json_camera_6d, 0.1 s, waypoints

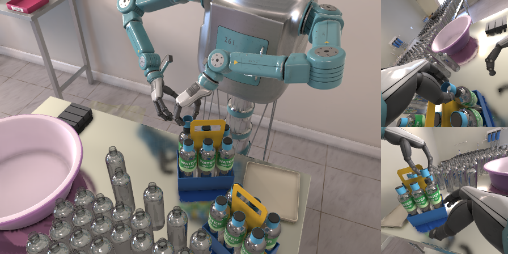R -54 -67 1251, 73 66 17, -42 64 -64, 77, tips 15 1 124, 22 93 125, 4 92 125. L -10 -29 1075, -2 71 71, 88 -32 35, 28, tips 15 -25 125, 21 -67 125, 4 -68 125. Base. Camera 1003, 2 -71 -71
{"right": {"position": [-0.054, -0.067, 1.251], "rotation": [0.536, -0.398, -0.744, -0.422, 0.637, -0.645], "gripper": 0.077, "thumb": [0.015, 0.001, 0.124], "index": [0.022, 0.093, 0.125], "middle": [0.004, 0.092, 0.125]}, "left": {"position": [-0.010, -0.029, 1.075], "rotation": [-0.471, -0.628, 0.619, 0.882, -0.321, 0.345], "gripper": 0.028, "thumb": [0.015, -0.025, 0.125], "index": [0.021, -0.067, 0.125], "middle": [0.004, -0.068, 0.125]}, "base": [0.000, 0.000, 0.000]}

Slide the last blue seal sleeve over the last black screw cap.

{"right": {"position": [-0.054, -0.068, 1.252], "rotation": [0.539, -0.401, -0.741, -0.415, 0.639, -0.647], "gripper": 0.077, "thumb": [0.015, 0.000, 0.124], "index": [0.022, 0.093, 0.125], "middle": [0.004, 0.093, 0.125]}, "left": {"position": [-0.009, -0.027, 1.078], "rotation": [-0.471, -0.628, 0.619, 0.882, -0.318, 0.348], "gripper": 0.014, "thumb": [0.015, -0.031, 0.124], "index": [0.021, -0.063, 0.124], "middle": [0.004, -0.065, 0.125]}, "base": [0.000, 0.000, 0.000]}
